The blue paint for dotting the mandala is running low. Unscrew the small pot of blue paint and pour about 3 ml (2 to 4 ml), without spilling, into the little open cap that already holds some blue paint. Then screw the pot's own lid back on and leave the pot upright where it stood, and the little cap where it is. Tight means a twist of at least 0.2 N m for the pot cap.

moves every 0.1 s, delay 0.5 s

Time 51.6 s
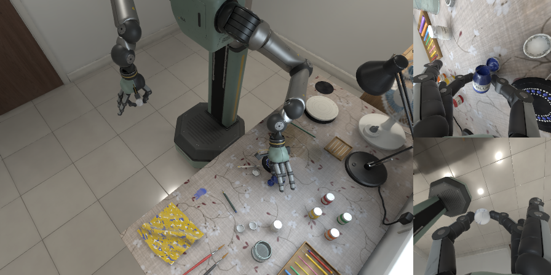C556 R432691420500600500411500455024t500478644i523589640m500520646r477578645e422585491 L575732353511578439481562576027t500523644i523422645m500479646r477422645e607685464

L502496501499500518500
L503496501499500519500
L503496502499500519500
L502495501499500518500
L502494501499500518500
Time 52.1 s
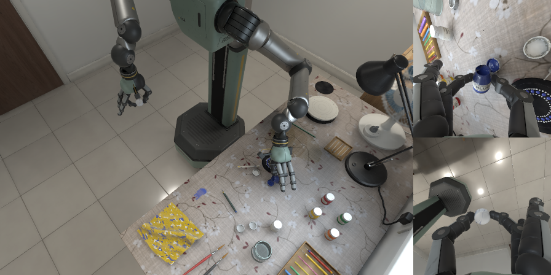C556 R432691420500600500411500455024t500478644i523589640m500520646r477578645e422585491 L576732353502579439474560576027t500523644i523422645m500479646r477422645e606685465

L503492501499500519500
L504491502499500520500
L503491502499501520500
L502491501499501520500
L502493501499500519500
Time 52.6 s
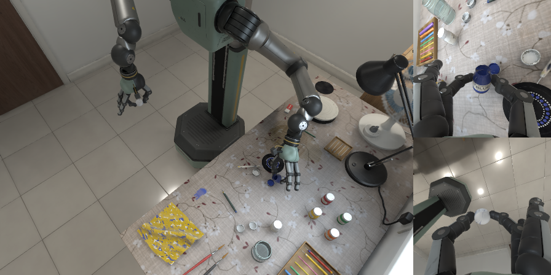C556 R432691420500600500411500455024t500478644i523589640m500520646r477578645e422585491 L576730353475574438454548575027t500523644i523422645m500479646r477422645e604688471

L502494501499500517500
L501495501499500514500
L500496501500500511500
L500498501500500507500
L500498501499500504500
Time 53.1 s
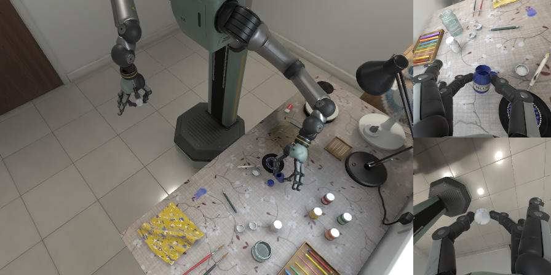C556 R432691420500600500411500455024t500478644i523589640m500520646r477578645e422585491 L577726354449558437440529575027t500523644i523422645m500479646r477422645e602691472

hold
hold
hold
hold
hold
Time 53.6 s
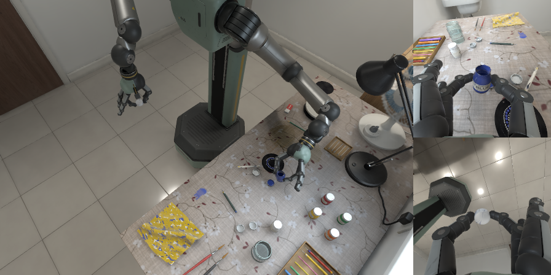C556 R432691420500600500411500455024t500478644i523589640m500520646r477578645e422585491 L577724353438546436435516574027t500523644i523422645m500479646r477422645e600693470

hold
hold
hold
hold
hold
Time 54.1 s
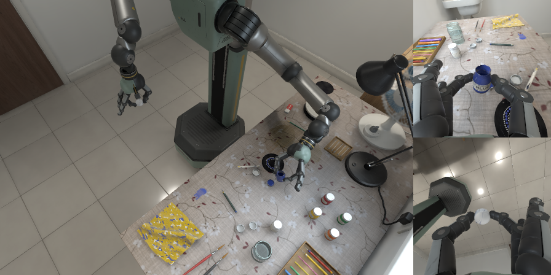C556 R432691420500600500411500455024t500478644i523589640m500520646r477578645e422585491 L577724354438545436435516574027t500523644i523422645m500479646r477422645e600693470

hold
hold
hold
hold
hold
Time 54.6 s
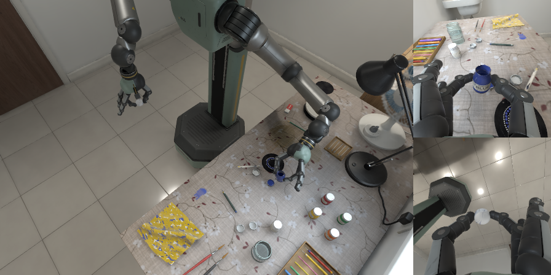C556 R432691420500600500411500455024t500478644i523589640m500520646r477578645e422585491 L577724354438545436435516574027t500523644i523422645m500479646r477422645e600693470

hold
hold
hold
hold
hold
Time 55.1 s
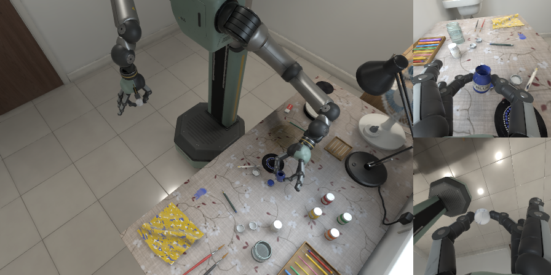C556 R432691420500600500411500455024t500478644i523589640m500520646r477578645e422585491 L577724354438545436435516574027t500523644i523422645m500479646r477422645e600693470

hold
hold
hold
hold
hold
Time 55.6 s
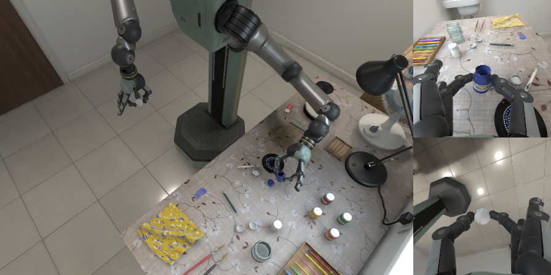C556 R432691420500600500411500455024t500478644i523589640m500520646r477578645e422585491 L577724354438545436435516574027t500523644i523422645m500479646r477422645e600693470

L497498501500501500500
L486496503501504501500
L471493506501507501500
L457489508501510502500
L447486509501513502500e500500489
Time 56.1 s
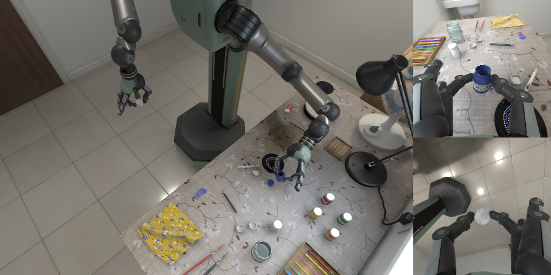C556 R432691420500600500411500455024t500478644i523589640m500520646r477578645e422585491 L577724354438545436435516574027t500523644i523422645m500479646r477422645e600693470

L442486509501514503500e507492487
L441487510502514503500e505493485
L443488513502513503500e499501483
L443488516501513503500
L444490519501513503500
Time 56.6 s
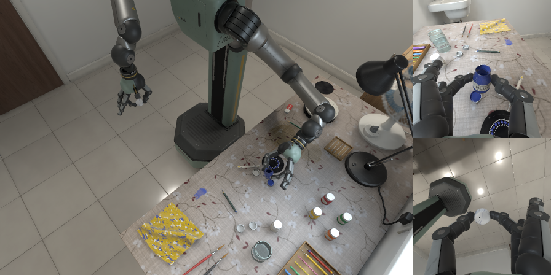C556 R432691420500600500411500455024t500478644i523589640m500520646r477578645e422585491 L562721356430545445444513582027t500523644i523422645m500479646r477422645e599694468

L445492522501512502500
L444493524501512502500
L445493525502512503500
L445493525502511503500
L445494525501511502500
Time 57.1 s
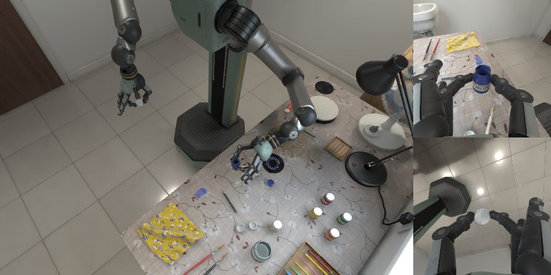C556 R432691420500600500411500455024t500478644i523589640m500520646r477578645e422585491 L530715363416542466466508594027t500523644i523422645m500479646r477422645e600693461

L447494528501512502500
L449495531501512503500
L452497535501512503500
L455497539501513503500
L456497541501513503500
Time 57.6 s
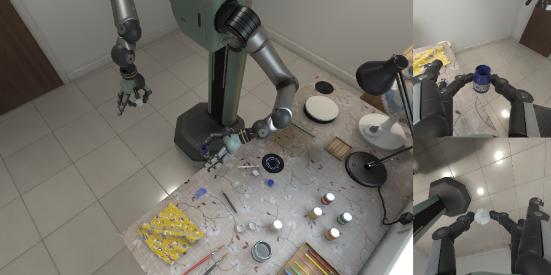C556 R432691420500600500411500455024t500478644i523589640m500520646r477578645e422585491 L499712376409539487487504599027t500523644i523422645m500479646r477422645e593698453

L456499541502513502500
L457499541502512502500
L458498538501511502500
L460497531500508502500e468512491
L463497523500505502500
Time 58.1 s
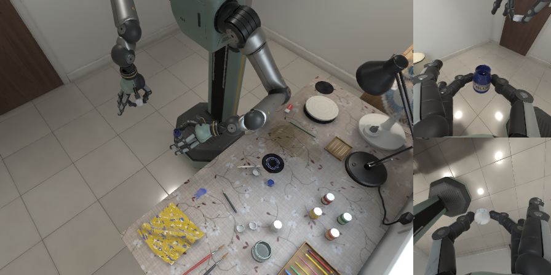C556 R432691420500600500411500455024t500478644i523589640m500520646r477578645e422585491 L471710395407535509511502599027t500523644i523422645m500479646r477422645e584703444

L467497517
L473498512
L479498509
L484497507500500500500
L489498504
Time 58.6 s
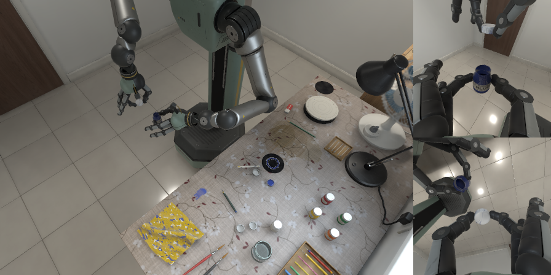C556 R432691420500600500411500455024t500478644i523589640m500520646r477578645e422585491 L448710414409531528530500596027t500523644i523422645m500479646r477422645e570708437

L493499503
hold
hold
hold
hold
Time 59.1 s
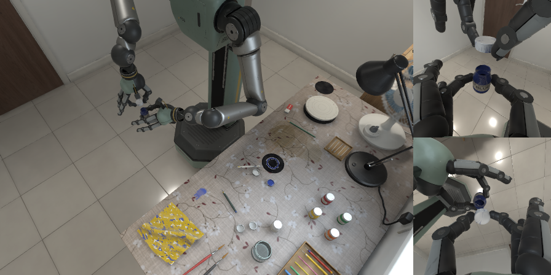C556 R432691420500600500411500455024t500478644i523589640m500520646r477578645e422585491 L435709419409531529531500595027t500523644i523422645m500479646r477422645e559712435

hold
L500499502
hold
hold
hold
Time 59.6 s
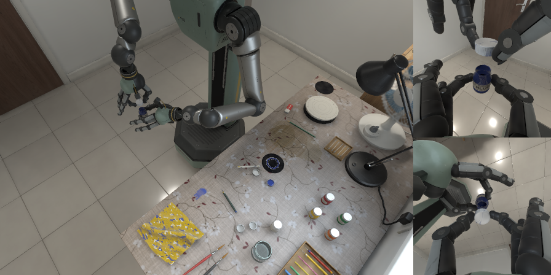C556 R432691420500600500411500455024t500478644i523589640m500520646r477578645e422585491 L434709419409531529531500595027t500523644i523422645m500479646r477422645e557712435

hold
hold
hold
hold
hold
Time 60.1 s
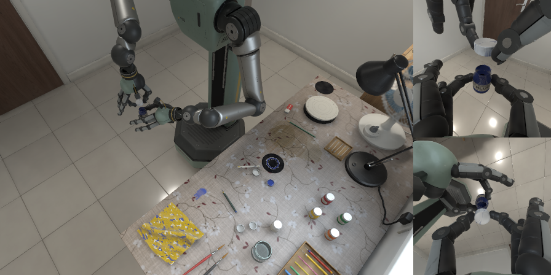C556 R432691420500600500411500455024t500478644i523589640m500520646r477578645e422585491 L434709420409531529531500595027t500523644i523422645m500479646r477422645e557712435

hold
hold
hold
hold
hold
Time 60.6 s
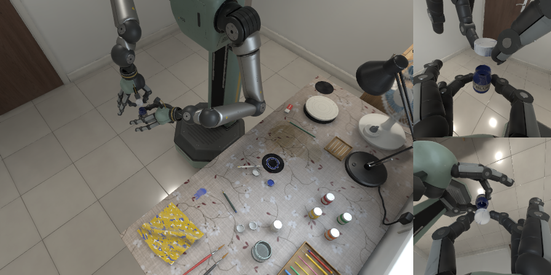C556 R432691420500600500411500455024t500478644i523589640m500520646r477578645e422585491 L434709420409531529531500595027t500523644i523422645m500479646r477422645e557712435

R500501501
R500507501
R501513501 L500499501
R501514501
R500511502
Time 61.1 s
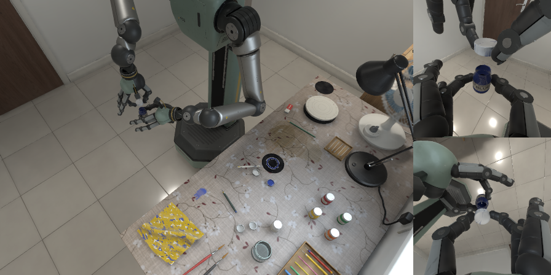C556 R432691420500600500411500455024t500478644i523589640m500520646r477578645e422585491 L434709420409531529531500595027t500523644i523422645m500479646r477422645e557712435

R500506502
R500503502
hold
R500500501
hold
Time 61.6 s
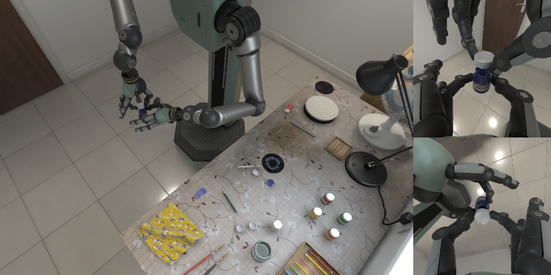C556 R432697420500600500411500455024t500478644i523589640m500520646r477578645e421588489 L434709419409531529531500595027t500523644i523422645m500479646r477422645e557712435

hold
hold
hold
hold
hold
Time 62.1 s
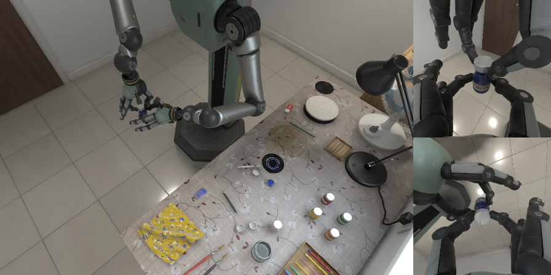C556 R432698420500600500411500455024t500478644i523589640m500520646r477578645e421589489 L434709420409531529531500595027t500523644i523422645m500479646r477422645e557712435

hold
hold
hold
R501500502
R502500501
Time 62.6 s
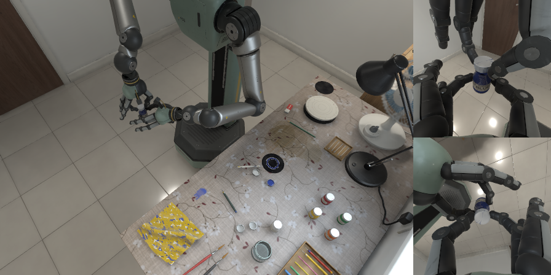C556 R432698420500600500411500455024t500478644i523589640m500520646r477578645e421589489 L434709420409531529531500595027t500523644i523422645m500479646r477422645e557712435

R501501501
R500501501
R500502501
R500503501
R500503502
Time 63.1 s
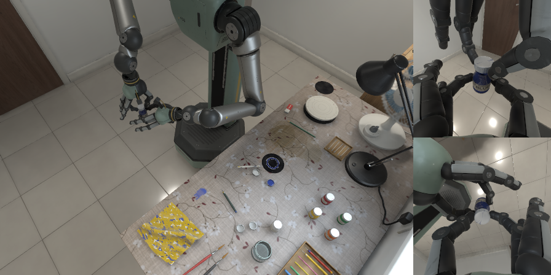C556 R432698420500600500411500455024t500478644i523589640m500520646r477578645e421589489 L434709420409531529531500595027t500523644i523422645m500479646r477422645e557712435

R500502502
R501503502
R501503501
R500498501 L500499501
hold
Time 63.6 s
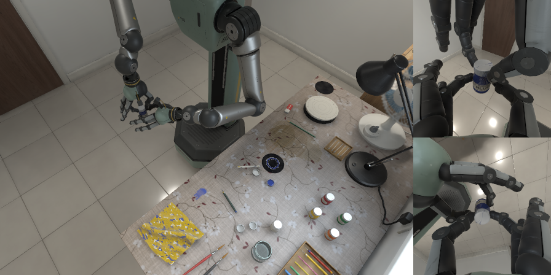C556 R433700420500600500411500455024t500478644i523589640m500520646r477578645e421590488 L434709420409531529531500595027t500523644i523422645m500479646r477422645e557712435

R500499502
hold
hold
hold
hold
